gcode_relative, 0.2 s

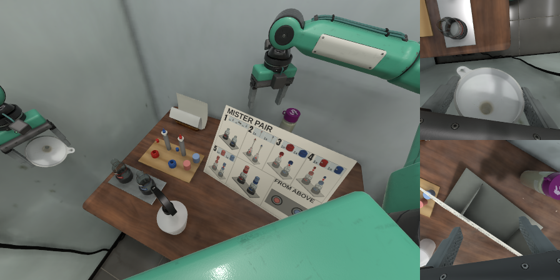R 512 -338 313, -1 1 -100, -10 -99 -1, 85. L 580 337 241, -4 -6 -100, -52 85 -3, 90. Base. Head -18 49. Camera 129 -25 667, 62 -20 -76, -31 -95 0

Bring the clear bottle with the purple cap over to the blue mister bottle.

T1 G91 G1 X1.9 Y-45.0 Z-11.8 A0.0 B0.0 C-0.8 S85.0
T2 G91 G1 X0.0 Y0.0 Z0.0 A0.0 B0.0 C0.0 S88.4
